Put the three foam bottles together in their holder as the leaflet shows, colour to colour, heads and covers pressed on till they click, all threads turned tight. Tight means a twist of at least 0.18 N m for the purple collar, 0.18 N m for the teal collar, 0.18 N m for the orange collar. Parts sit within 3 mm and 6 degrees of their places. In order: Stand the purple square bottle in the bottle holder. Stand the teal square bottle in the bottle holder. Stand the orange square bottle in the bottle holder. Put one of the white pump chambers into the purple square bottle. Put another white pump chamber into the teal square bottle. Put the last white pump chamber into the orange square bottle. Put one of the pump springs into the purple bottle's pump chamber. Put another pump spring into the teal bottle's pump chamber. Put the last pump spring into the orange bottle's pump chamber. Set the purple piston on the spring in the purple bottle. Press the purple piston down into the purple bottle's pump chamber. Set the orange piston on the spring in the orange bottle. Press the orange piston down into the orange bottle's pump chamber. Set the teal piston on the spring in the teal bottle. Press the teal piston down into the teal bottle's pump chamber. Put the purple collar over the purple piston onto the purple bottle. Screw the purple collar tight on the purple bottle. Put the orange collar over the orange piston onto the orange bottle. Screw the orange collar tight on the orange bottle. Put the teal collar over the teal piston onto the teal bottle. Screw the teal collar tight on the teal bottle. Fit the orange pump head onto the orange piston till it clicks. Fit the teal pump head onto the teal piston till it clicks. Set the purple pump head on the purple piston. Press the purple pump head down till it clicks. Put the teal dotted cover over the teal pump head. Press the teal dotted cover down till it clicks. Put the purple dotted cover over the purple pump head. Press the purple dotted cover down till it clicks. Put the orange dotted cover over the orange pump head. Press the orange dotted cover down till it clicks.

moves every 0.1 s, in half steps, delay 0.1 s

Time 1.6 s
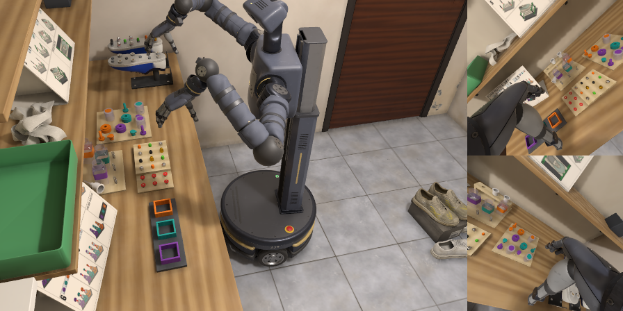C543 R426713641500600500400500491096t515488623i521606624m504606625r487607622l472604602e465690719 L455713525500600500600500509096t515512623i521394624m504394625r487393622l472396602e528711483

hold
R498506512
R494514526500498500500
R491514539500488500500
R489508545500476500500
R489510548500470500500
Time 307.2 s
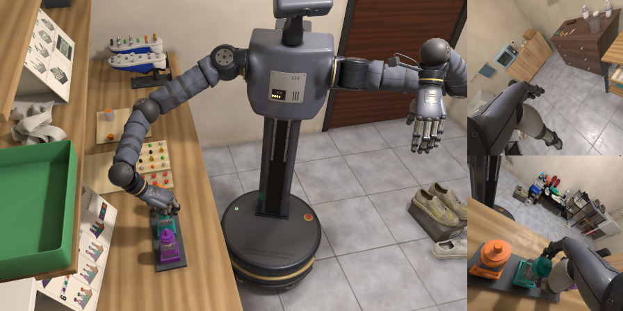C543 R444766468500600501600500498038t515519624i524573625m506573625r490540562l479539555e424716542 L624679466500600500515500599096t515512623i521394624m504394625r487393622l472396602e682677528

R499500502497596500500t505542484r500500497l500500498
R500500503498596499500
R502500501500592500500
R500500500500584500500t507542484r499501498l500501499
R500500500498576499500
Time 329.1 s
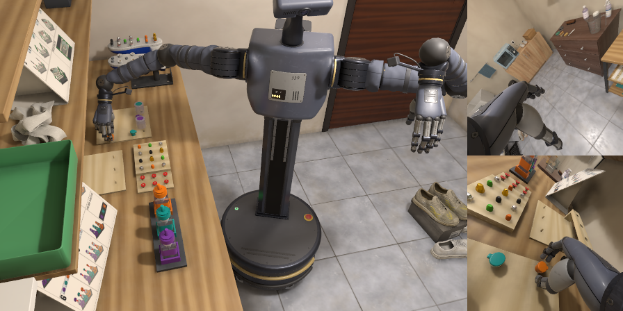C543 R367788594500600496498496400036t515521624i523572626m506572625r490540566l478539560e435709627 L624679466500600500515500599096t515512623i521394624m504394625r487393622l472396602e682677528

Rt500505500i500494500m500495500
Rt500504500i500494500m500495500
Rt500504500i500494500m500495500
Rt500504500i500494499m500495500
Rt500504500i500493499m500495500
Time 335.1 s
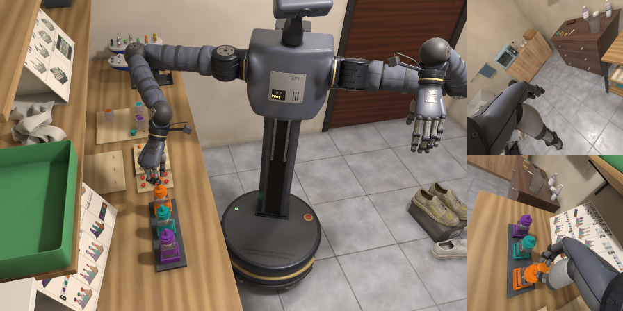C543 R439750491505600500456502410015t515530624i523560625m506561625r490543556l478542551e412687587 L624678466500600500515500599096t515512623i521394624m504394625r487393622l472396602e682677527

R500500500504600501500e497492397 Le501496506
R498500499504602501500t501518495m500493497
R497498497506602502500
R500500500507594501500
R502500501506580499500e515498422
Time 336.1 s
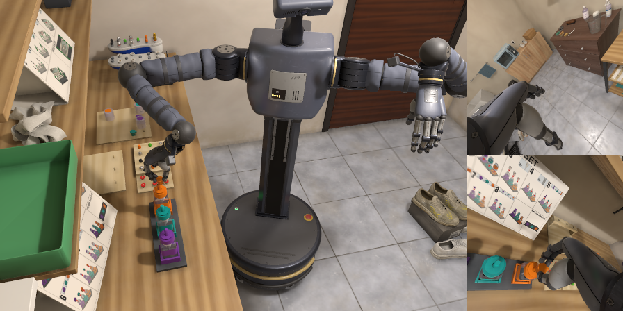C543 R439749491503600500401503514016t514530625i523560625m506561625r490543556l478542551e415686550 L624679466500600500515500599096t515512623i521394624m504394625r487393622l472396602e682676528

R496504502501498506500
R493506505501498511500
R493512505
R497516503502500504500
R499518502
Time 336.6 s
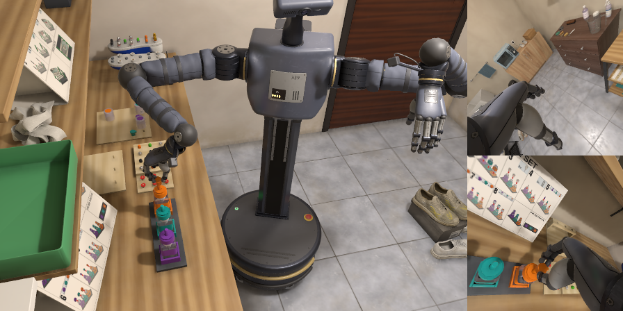C543 R437751492498600500401498513016t514530625i523560625m506561625r490543556l478542551e415687550 L624679466500600500515500599096t515512623i521394624m504394625r487393622l472396602e682676528

R499518502
R499518502
R499520502
Rt503519494i499492498m500495499
hold
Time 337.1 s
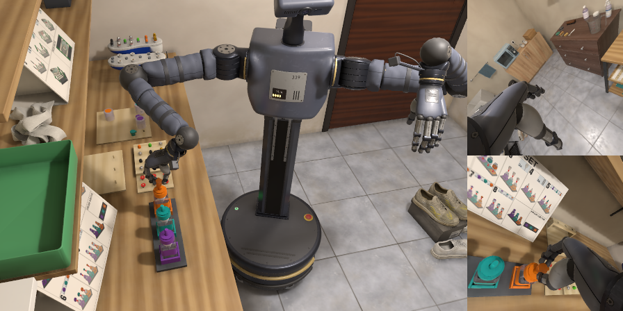C543 R437754492497600500401497513016t514528625i523558624m506560623r490543556l478542551e415688549 L625679466500600500515500599096t515512623i521394624m504394625r487393622l472396602e682676528

R497516500
hold
R499516502t503524492i498491497m500494499
R500522503t503527490i498490496m500493498
R500530503m500492498
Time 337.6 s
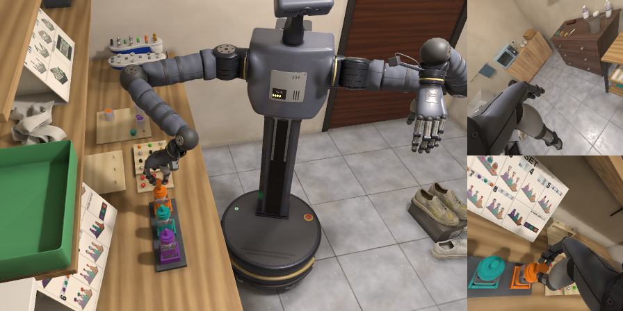C543 R437754491496600500401496513015t514529625i524558625m506560624r490543556l478542551e415688548 L625679466500600500515500599096t515512623i521394624m504394625r487393622l472396602e682676528

R499534502t504526491i498488496m500490496
R499532502i497488496
R499530502501500498500
hold
R497526503
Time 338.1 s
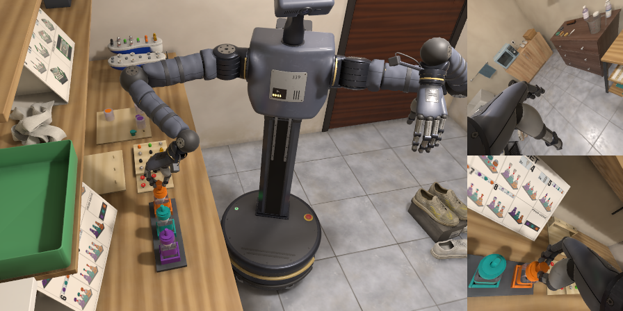C543 R438756491496600499401497514015t514531624i524560625m506562624r490543556l478542551e416689548 L625679466500600500515500599096t515512623i521394624m504394625r487393622l472396602e682676528

hold
hold
hold
R497520503
R497512503
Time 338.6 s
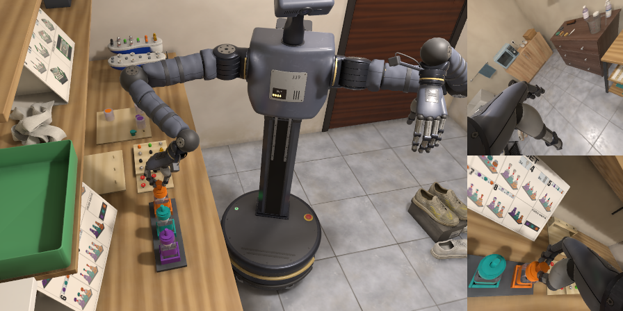C543 R438756492496600499401497514015t514531624i524560625m506562624r490543556l478542551e416689548 L625679466500600500515500599096t515512623i521394624m504394625r487393622l472396602e682676528

R496506502e499496502
R496502502e500494500
R499502502e499496502
Re499500502
hold
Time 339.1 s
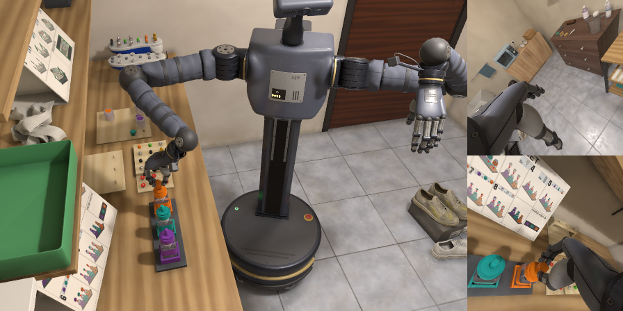C543 R437756492497600500401497513015t514531624i524560626m507562625r490543556l478542551e415688548 L624678466500600500515500599096t515512623i521394624m504394625r487393622l472396602e682676528

hold
Rt502518494i498490496m499491496
Rt501506499i499497499m500497499
Rt500499500i500501500m500501500
Rt500498500i500502500m501502500
Rt500497500i500503500m500503500
Rt500496500i500504500m500504500
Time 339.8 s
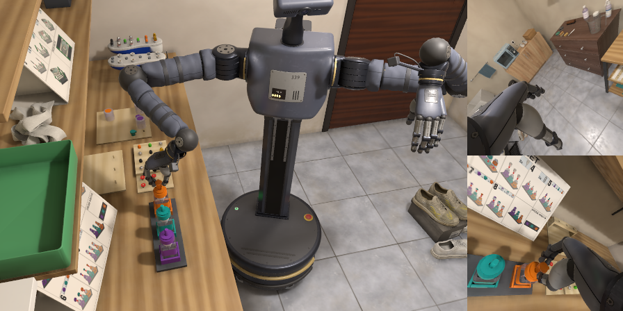C543 R437756492497600500401497513019t514529624i524562626m506564625r490543556l478542551e415688548 L624678466500600500515500599096t515512623i521394624m504394625r487393622l472396602e682676528

Rt501491500i500511500m500509500r500500503l500498504
Rt501494500i500509500m500506500r500499503l500499503
Rm500504500r500498507l501498506
Rr500499503
R500496500r500500502l500500503
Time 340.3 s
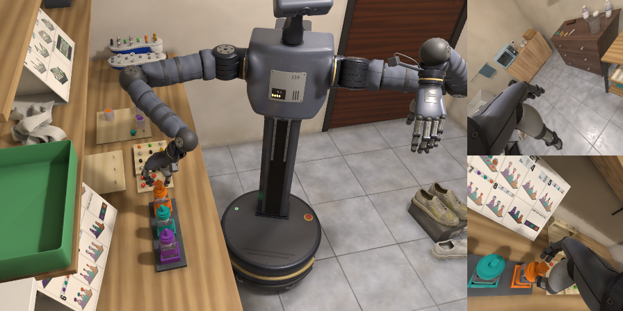C543 R437756492497600501401497513036t515521624i524573626m507572625r490541561l478539556e415689548 L624678466500600500515500599096t515512623i521394624m504394625r487393622l472396602e682676528

R499482502r500500502l500500502
R496470507r500500503
R484468528499500494500i499500500r500500502
R471472554502500488500r500500502l501500501
R460486576503502487500
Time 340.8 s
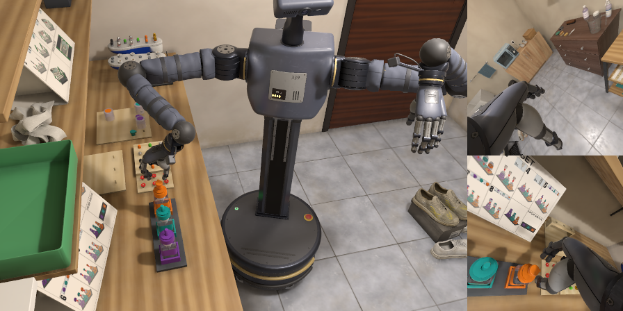C543 R435750496500600501401500513037t515521624i524573626m507572625r490541564l478539559e414687553 L625679465500600500515500599096t515512623i521394624m504394625r487393622l472396602e682676528

R455498590503504487500
R455506595502510488500r500499501
R458512595501514493500
R461516595501518496500e516506612
R464518594500522497500e525508608
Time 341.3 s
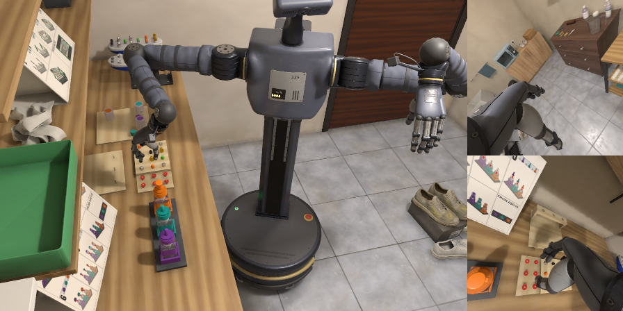C543 R425750518510599502402509520037t515521624i523573626m507572625r490540566l479539559e412687585 L624678466500600500515500599096t515512623i521394624m504394625r487393622l472396602e682676528

R465520596501524498500e528508604
R467522597500526500500
R467524597500528503500
R465524596500528503500
R468526595502528504500e544494575
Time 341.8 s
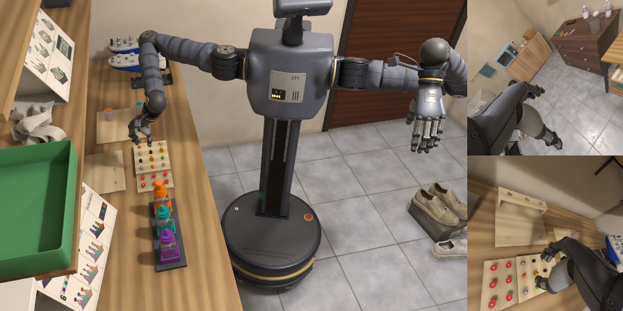C543 R414757548511599498411510545037t515521624i523573626m507572625r490540566l479539559e421688612 L624678466500600500515500599096t515512623i521394624m504394625r487393622l472396602e682677528

R468526595501528506500e546496569
R466528594501526506500e547494562
R465528593502524507500e545488553
R463530592503522505500e541490544
R460530589503518505500e539494537
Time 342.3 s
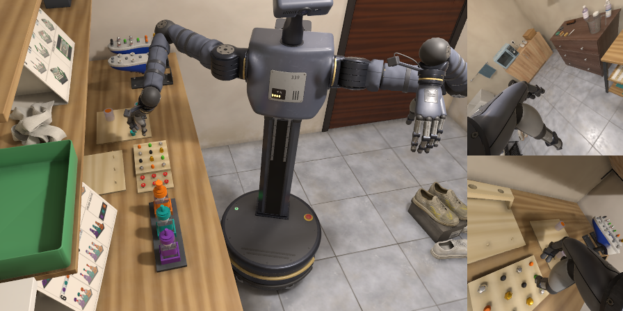C543 R406763571506600497423506564037t515521624i523573626m507572625r490540566l479539559e434685631 L624678466500600500515500599096t515512623i521394624m504394625r487393622l472396602e682676528

R457532589505514507500
R456532585506510508500
R455534580506506508500e509474508
R458538569505502507500e498478496
R469536547503500505500e495492496
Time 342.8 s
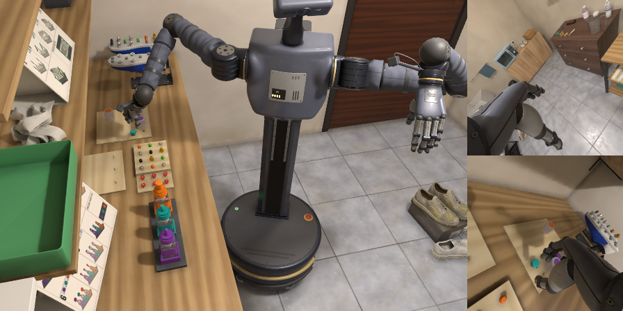C543 R393774598499600502431498573037t515521624i523573626m507572625r490540566l479539559e442682638 L624678466500600500515500599096t515512623i521394624m504394625r487393622l472396602e682676528

R481530526502498504500e495508496
R494516511502498501500
R499504502
hold
R500500500
R501502498
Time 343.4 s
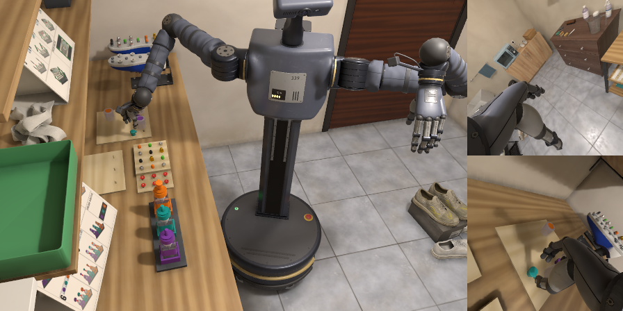C543 R389779603497600503431496572037t515521624i523573626m507572625r490540566l479539559e441682637 L624679466500600500515500599096t515512623i521394624m504394625r487393622l472396602e682677528

R501510496
R499520492
R498528493
R500532497
R501528498
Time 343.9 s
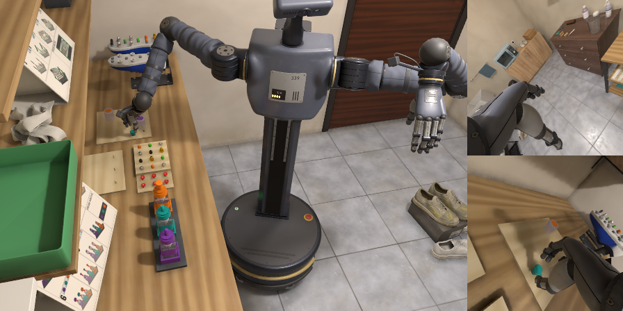C543 R389784601497600503431496572037t515521624i523573626m507572625r490540566l479539559e439684635 L624679466500600500515500599096t515512623i521394624m504394625r487393622l472396602e682677528

R500522500
R500512500
hold
hold
Rt500504500i500495500m500496500
Rt500505500i500494500
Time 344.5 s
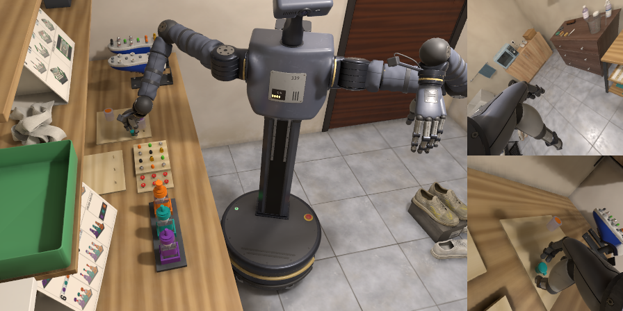C543 R390788601497600503431496572037t515521624i523573626m507572625r490540566l479539559e437686634 L624679466500600500515500599096t515512623i521394624m504394625r487393622l472396602e682677528

Ri500494500m500496500
Rt500504500i500494499m500496500
Rt500504500i500494499m500496500
Rt500504500i500495500m500496500
Rt500504500i500496500m500495500
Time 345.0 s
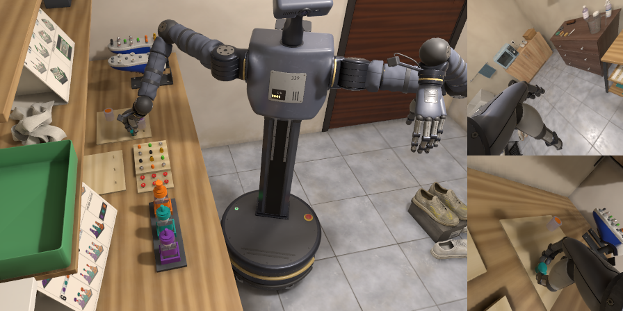C543 R389788601497600503431496572021t515528624i523563625m506565625r490540566l479539559e437686634 L624679466500600500515500599096t515512623i521394624m504394625r487393622l472396602e682677528

Rt500499500i500501500
Rt500499500m500495500
Rt501505499i500497500m500499500
Rt501513497i499494499m500497498r500501498l500500498
Rm500498498r500500497
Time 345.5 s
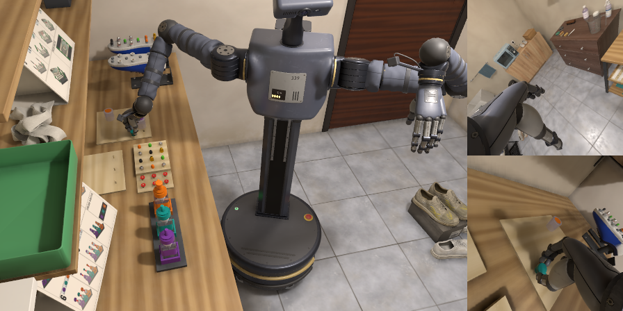C543 R390788601497600503431496572019t515528624i524561625m507562626r490540566l479539559e437686634 L624679466500600500515500599096t515512623i521394624m504394625r487393622l472396602e682677528

R500498500t500509498r500500497l501500497
R500486500t501510497i500495498m499496498r500500497
R501470498t501511497i500494498m499495498r500500497l501501498
R504454483500494497500t502512497r500500497l500500498
R505444463498486493500i499493498m500494498r500500497l500500498
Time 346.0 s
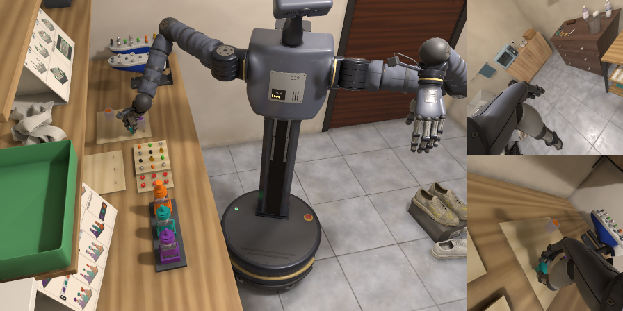C543 R390783601498600503430496572016t515530624i524561625m506563625r490540561l479540555e438684635 L624678466500600500515500599096t515512623i521394624m504394625r487393622l472396602e682677528

R507438441498478490500t501512497l500500498
R509438427499472489500r500501497l500501498e497480495
R509444417499470489500t501514496l500501498e489490488
R510450412499468489500t502515495i498493497m500493497l500501498
R511454411500468490500t502516495i498492498m500492497r500501499
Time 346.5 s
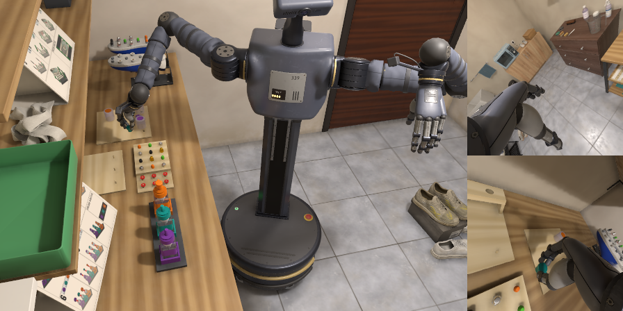C543 R392767582506600502415504553016t515530624i524560625m506562625r490541557l478541552e438678634 L624679466500600500515500599096t515512623i521394624m504394625r487393622l472396602e682677528

R513458409499468492500l500501499
R512462406496466492500r499501499
R514466405495466493500i498492497r499501499e471514466
R515472403495466493500
R516478402494466495500
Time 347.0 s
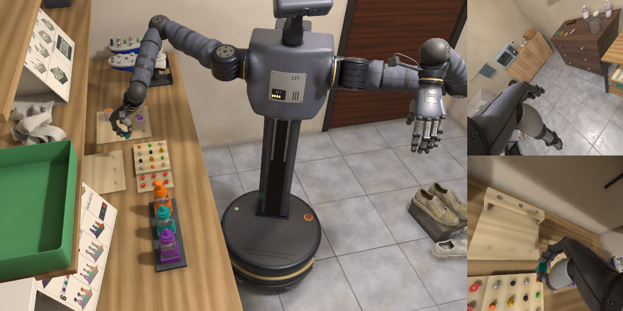C543 R396756556513599504404512524015t515531624i524560625m506562625r490542556l478542551e430678625 L624679466500600500515500599096t515512623i521394624m504394625r487393622l472396602e682677528

R516482402494466498500
R519486402493466496500
R521490403493466496500
R522492404491466498500e472518446
R526496402490466500500e474522447
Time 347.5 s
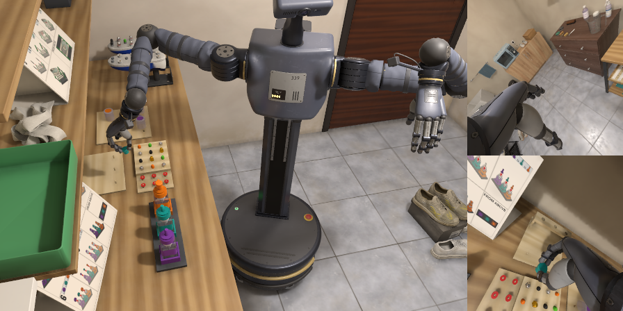C543 R401752529515599503402516490015t515531624i524560625m506562625r490542556l478542551e421681611 L624679466500600500515500599096t515512623i521394624m504394625r487393622l472396602e682677528

R528496404490466500500
R534498406492466501500
R540498408492466501500
R547496409492466504500
R551494413493468505500
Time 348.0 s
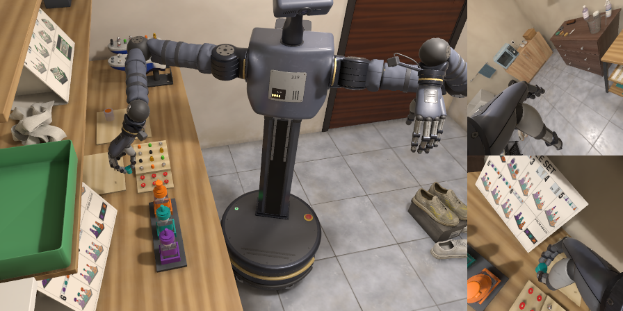C543 R410751503515599500410513458015t515531624i524560625m506562625r490542556l478542551e414685595 L624679466500600500515500599096t515512623i521394624m504394625r487393622l472396602e682676528

R556492417495470506500
R563492420495470509500
R570490425495472509500
R573490431495474512500
R573492436497474513500
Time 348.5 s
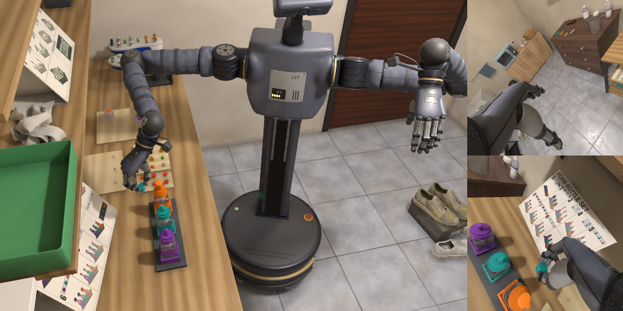C543 R425749482508600499424506436016t515531624i524560625m506562625r490542556l478542551e411688574 L624679466500600500515500599096t515512623i521394624m504394625r487393622l472396602e682676528

R570496444497476513500
R553504461497484510500
R533510478498490506500
R515508491
R504502498499500502500
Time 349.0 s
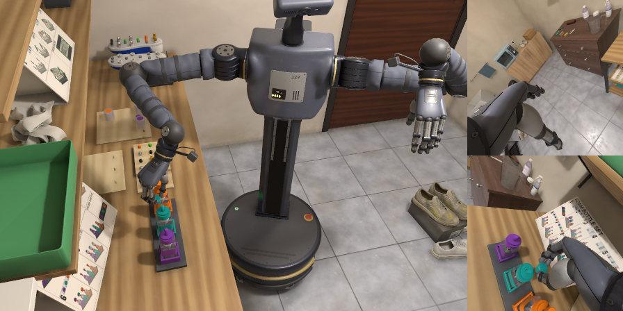C543 R441750469498600498437497422016t515531624i524560625m506562625r490542556l478542551e413691558 L624679466500600500515500599096t515512623i521394624m504394625r487393622l472396602e682676528

hold
R499500502500500500500
hold
R500500500
R510504498497500500500
R518508497
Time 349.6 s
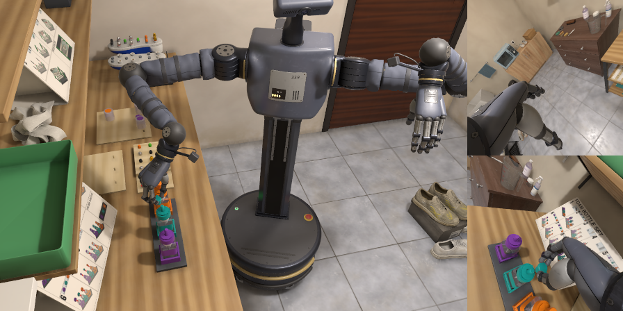C543 R441750469497600497437496423016t515531624i524560625m506562625r490542556l478542551e413691557 L624679466500600500515500599096t515512623i521394624m504394625r487393622l472396602e682676528

R514514499
R506516499499500502500
R500516500
R500516500
R499518502
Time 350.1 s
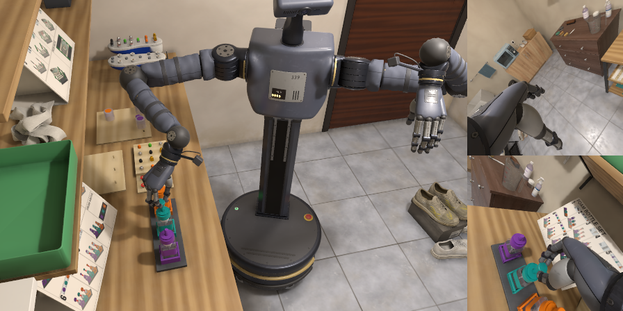C543 R443753468497600495437494423016t515531624i524560625m506562625r490542556l478542551e414693555 L624679466500600500515500599096t515512623i521394624m504394625r487393622l472396602e682676528

R499518502
R497516500
hold
hold
R499514502
